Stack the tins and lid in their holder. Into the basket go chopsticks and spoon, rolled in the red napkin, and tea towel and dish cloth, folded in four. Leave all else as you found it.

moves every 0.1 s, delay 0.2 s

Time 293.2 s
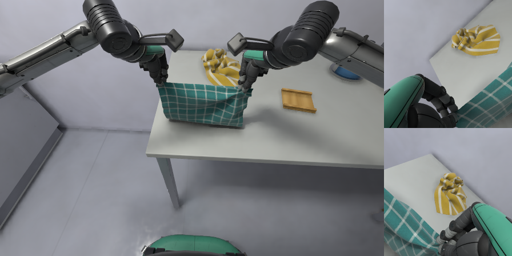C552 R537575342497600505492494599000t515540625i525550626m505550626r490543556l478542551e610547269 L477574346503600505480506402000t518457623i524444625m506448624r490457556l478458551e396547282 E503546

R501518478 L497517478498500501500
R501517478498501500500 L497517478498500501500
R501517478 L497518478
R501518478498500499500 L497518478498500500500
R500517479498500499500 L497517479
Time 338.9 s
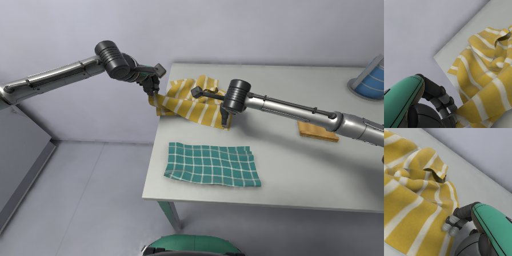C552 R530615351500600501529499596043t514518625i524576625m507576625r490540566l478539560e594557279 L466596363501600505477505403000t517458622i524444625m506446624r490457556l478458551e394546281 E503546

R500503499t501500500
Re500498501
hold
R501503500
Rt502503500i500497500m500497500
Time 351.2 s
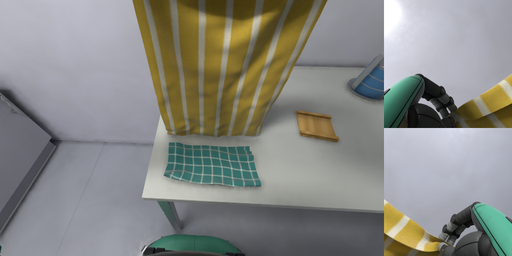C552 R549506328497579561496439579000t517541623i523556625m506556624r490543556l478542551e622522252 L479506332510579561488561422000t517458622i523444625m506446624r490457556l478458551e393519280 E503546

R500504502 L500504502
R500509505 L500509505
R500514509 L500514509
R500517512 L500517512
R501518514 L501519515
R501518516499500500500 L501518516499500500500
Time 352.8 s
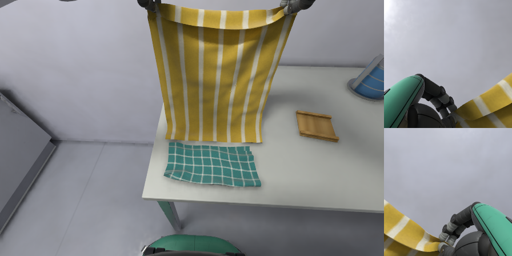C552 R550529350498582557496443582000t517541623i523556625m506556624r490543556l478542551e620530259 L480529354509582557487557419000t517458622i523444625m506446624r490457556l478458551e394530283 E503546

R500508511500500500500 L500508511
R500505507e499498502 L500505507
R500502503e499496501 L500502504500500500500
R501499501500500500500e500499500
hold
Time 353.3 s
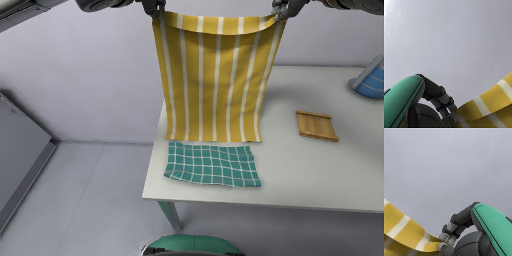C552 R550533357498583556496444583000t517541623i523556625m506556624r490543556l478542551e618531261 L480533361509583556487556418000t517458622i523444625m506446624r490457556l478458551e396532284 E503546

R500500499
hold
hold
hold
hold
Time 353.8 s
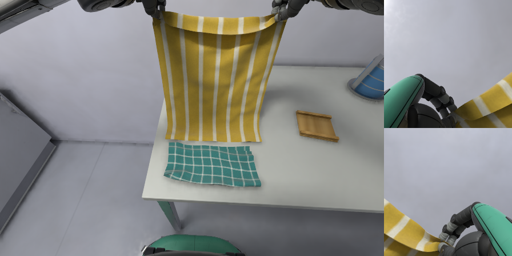C552 R550533357498583556496444583000t517541623i523556625m506556624r490543556l478542551e618531261 L480533361509583555487556418000t517458622i523444625m506446624r490457556l478458551e396532284 E503546

hold
hold
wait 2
R500503504 L500503503
R500507509499500500500 L501508508499500501500
R500512513 L501512513
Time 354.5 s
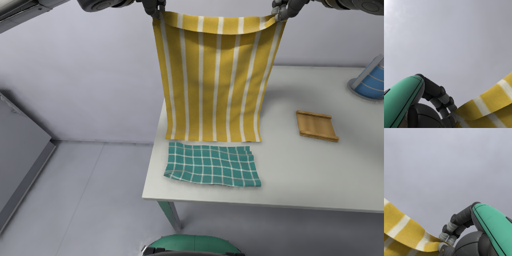C552 R550533357498583556496444583000t517541623i523556625m506556624r490543556l478542551e618531261 L480533361509583556487556418000t517458622i523444625m506446624r490457556l478458551e396532284 E503546

R501514516499500500500 L501515517498501500500
R501516518498500500500 L501517518e504503503
R501517519 L501517518499500500500
R500518519499500500500 L501517519499500500500
R501518519499500500500 L501518519498500500500
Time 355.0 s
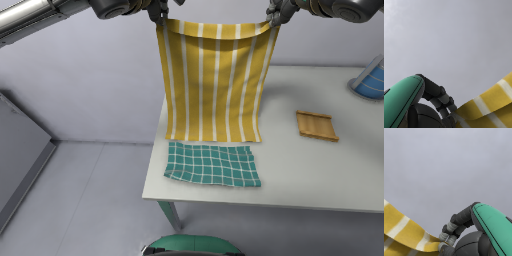C552 R551541365498585553496447584000t517541623i523556625m506556624r490543556l478542551e615534265 L481541369509584553486554417000t517458622i523444625m506446624r490457556l478458551e398534286 E503546

R501517519499500500500 L501517519
R501517519499500500500 L500517519499500501500
R501517519498500500500 L500518519499500501500
R501517519 L501518519499500500500
R501517519499500500500 L501517518499500500500
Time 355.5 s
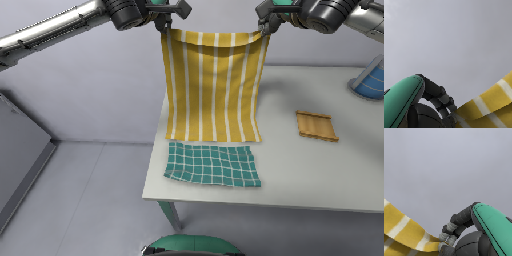C552 R551551376498586551495449586000t517541623i523556625m506556624r490543556l478542551e611538270 L481551379508586550486551415000t517458622i523444625m506446624r490457556l478458551e403538289 E503546

R501517519499500500500e491501510 L501517518498500500500
R501517519499500500500e491503509 L501517519
R501516518499500500500e490504510 L501517519499500500500
R500515516499500500500 L501515516499500500500e510501506
R501512514499500500500 L500513513
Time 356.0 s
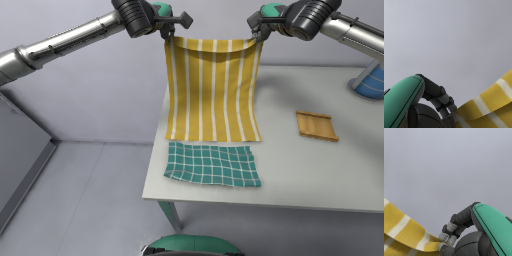C552 R552560386497587548495452587000t517541623i523556625m506556624r490543556l478542551e606540275 L482560390508588548486548414000t517458622i523444625m506446624r490457556l478458551e409541293 E503546

R501509510 L500508510500500500500
R500506506 L500507507
R500503503
hold
hold
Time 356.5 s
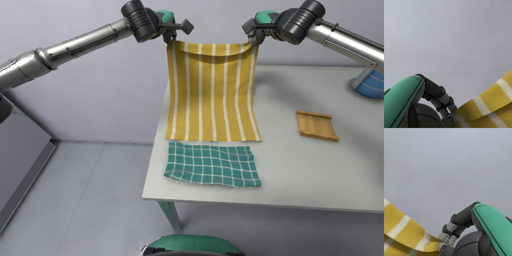C552 R552565392497588547495453588000t517541623i523556625m506556624r490543556l478542551e603541278 L482566396508588546486547413000t517458622i523444625m506446624r490457556l478458551e412541294 E503546

hold
hold
R500505498498500500500 L500505498498500501500
R501511496495500500500 L500511496495500501500
R501516493493500499500 L501515493493500501500
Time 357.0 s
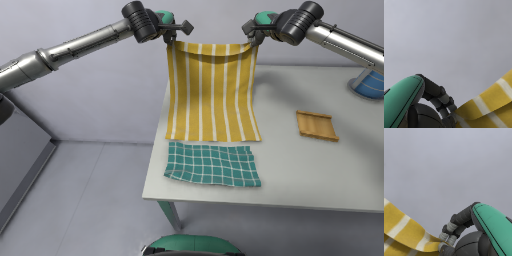C552 R552566392497589546495454588000t517541623i523556625m506556624r490543556l478542551e603541278 L482567395507589546486546413000t517458622i523444625m506446624r490457556l478458551e412541294 E503546

R501517490492500499500 L500517490492500501500
R501515485491500500500 L500515485491500501500
R501511481491500500500 L500512481491499502500
R501508478491500499500 L500509477491500502500
R500508476490500499500 L500508475490500502500
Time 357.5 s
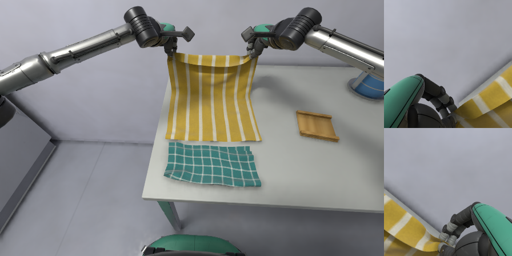C552 R553575385498594533495467594000t517541623i523556625m506556624r490543556l478542551e604541277 L482575388505594532485533407000t517458622i523444625m506446624r490457556l478458551e411542294 E503546

R500507475490500499500 L500507475490500501500e494495497
R499507475490500499500 L500507475490500501500
R499507476490500499500 L499507476490500501500
R500508478490500500500 L500508477490500502500
R500509481490500500500 L500509480491500502500
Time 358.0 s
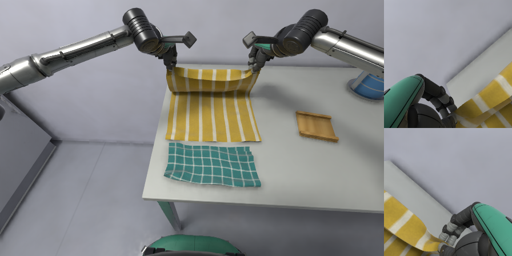C552 R552580371500599516495484599000t517541623i523556625m506556624r490543556l478542551e608541274 L482580375503599515484516402000t517458622i523444625m506446624r490457556l478458551e408541292 E503546

R500511483490500499500 L500510482490500502500
R500512484490500499500e501497500 L500512484490500501500
R500511484490500500500 L500512485490500501500
R501511485490500500500 L500512485490500502500
R500512485490500499500 L501511485491500502500
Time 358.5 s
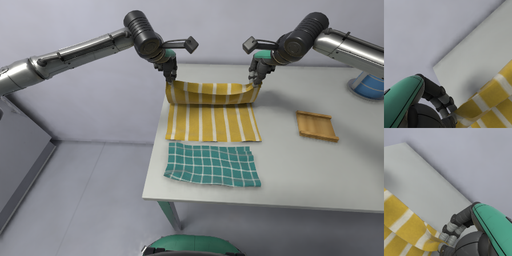C552 R552585361500600498495502600000t517541623i523556625m506556624r490543556l478542551e609540273 L482586364500600498484498401000t517458622i523444625m506446624r490457556l478458551e408542292 E503546

R500513486490500499500 L500513485491500502500e502499501
R500513486490500499500 L500513485490500501500
R500514486491500500500 L500513486490500501500
R500516485491500500500 L500516485490500501500
R500518486491500499500 L500518486491500502500
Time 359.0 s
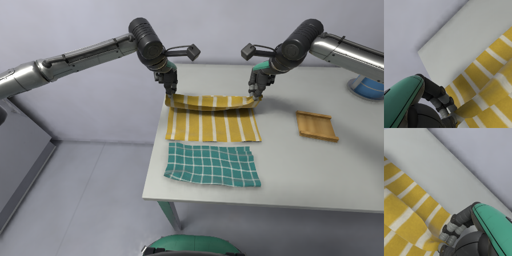C552 R552593353501598480495520598000t517541623i523556625m506556624r490543556l478542551e608541273 L482593356497598480484480403000t517458622i523444625m506446624r490457556l478458551e409543292 E503546

R500520486491500499500 L500520486492500502500
R500519488492500499500 L500520487492500501500
R500517490493500500500 L500517490493500501500
R499513493495500500500 L500513493495500501500
R500509495497500500500 L500509494497500501500
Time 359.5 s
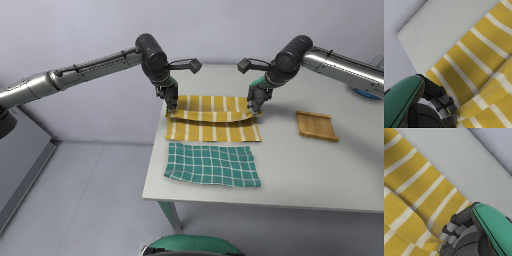C552 R552602346502594466495534594000t517541623i523556625m506556624r490543556l478542551e607544274 L482603349495594466485465407000t517458622i523444625m506446624r490457556l478458551e411547292 E503546

R500504497498500500500 L500505496
hold
hold
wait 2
R500502500503500500500 L500501500502500499500
R500504499505500500500 L500504499505500499500
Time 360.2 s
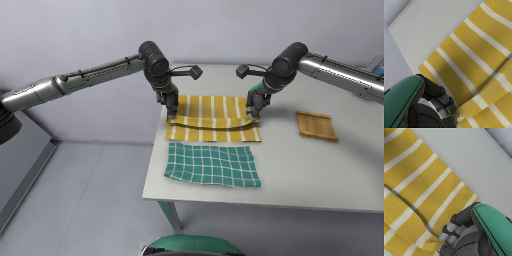C552 R552605344502593462495538592000t517541623i523556625m506556624r490543556l478542551e606545274 L482605347494593463485463408000t517458622i523444625m506446624r490457556l478458551e411548292 E503546

R500507498508500500500 L500506498507500499500
R500508497510500501500 L499508498509500499500
R500510497511500501500 L499509498511500498500
R500510498511500501500e509501489 L500510497512500498500
R500511497511500501500 L499510497511500498500e489503492
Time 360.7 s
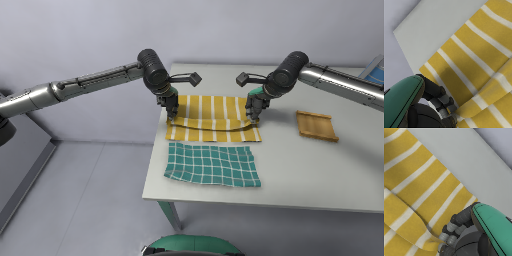C552 R552608344501597475495525597000t517541623i523556625m506556624r490543556l478542551e610547269 L482609347496597475485474405000t517458622i523444625m506446624r490457556l478458551e407550289 E503546

R500509498512500501500 L499510498511500498500
R500509498510500500500 L500508498510500498500
R500508498508500500500 L500508497509500499500
R499506498506500501500 L500506498507500499500
R500506498505500501500 L500505499504501499500
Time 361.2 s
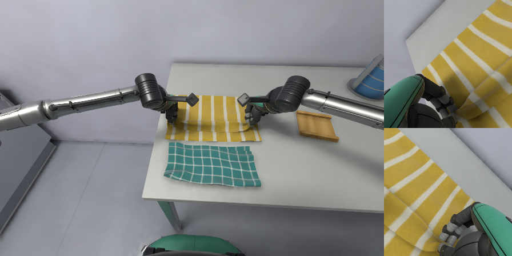C552 R552613344501600494495506600000t517541623i523556625m506556624r490543556l478542551e614548264 L482614346499600494484494401000t517458622i523444625m506446624r490457556l478458551e402552285 E503546

hold
L500500499501500500500
L500500499
hold
hold
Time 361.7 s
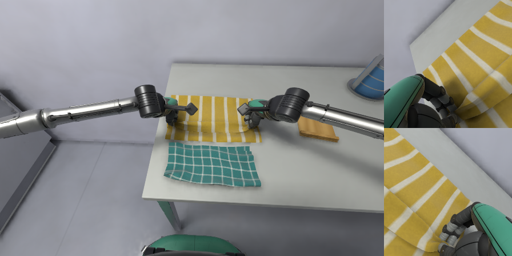C552 R552615344500600500495500600000t517541623i523556625m506556624r490543556l478542551e615549262 L482615346500600500484500401000t517458622i523444625m506446624r490457556l478458551e401553284 E503546

hold
R500501500
R501501500
hold
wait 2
R500502500 L500502500
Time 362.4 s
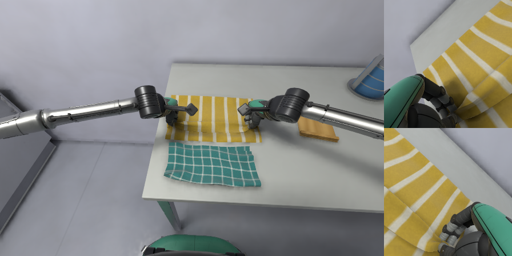C552 R552615344500600500495500600000t517541623i523556625m506556624r490543556l478542551e615549262 L482615346500600500484500401000t517458622i523444625m506446624r490457556l478458551e401553284 E503546

R500503500 L500503500
hold
hold
R500501498 L499502499i499507497
R500501497t499504498i500499499m500501500r500499502l500499501 L499502498t500497498i500501499m500499499r500501502l500501501
R500501497t498489501i501511501m500512501r500498506l501498505 L499501496t499512501i500489500m500487501r500502506l500501503
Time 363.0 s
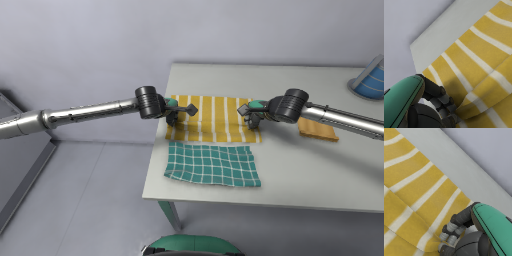C552 R552616344500600500495500600000t517541623i523556625m506556624r490543556l478542551e615549262 L482615346500600500484500401000t517458622i523444625m506447624r490457556l478458551e401554284 E503546

R500501497t498478502i501517501m500519502l501497506 L499501496t498523503i500483501m500479502l501503506
R501501497t498475502i500519500m500517501r500499508l501499506 L499501497t498526503i500481501m500480502l501502507
R501500497t499484501i500515500m500511501l500500504 L500501497t499522501i500485500m500487501r500500502
R500501497t500494500i500510500m500507500r500499503 L500501497t500516500i500490500m500492500r500500502
R500501497t500497500i500502500r500500501l500500502 L499501497t500512500i500498500r500500502
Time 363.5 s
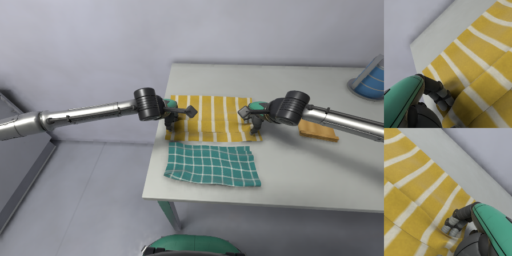C552 R552616342500600500495500600041t515519624i523576625m506574625r490540565l479539558e615549261 L482616345500600500484500401040t515480624i523424625m506425625r490459562l479461558e401554283 E503546

R500501496i500498500l500500501 L499501496t500508500i500502500r500500502l500500501
R500501496i500497500m500503501 L500501496t500499500i500501500r500500503
R500501496t500497500m500502501 L500501496t501487500i500502500m500503500r500500501l500500499
R500501497t500499500i500500501 L499501497t501479498i500505500m500507499r500500497l501500497
R500501497t500505500i500499500m500498500r500500499l500500499 L499501497t502477496i499508499m500509498r500500497
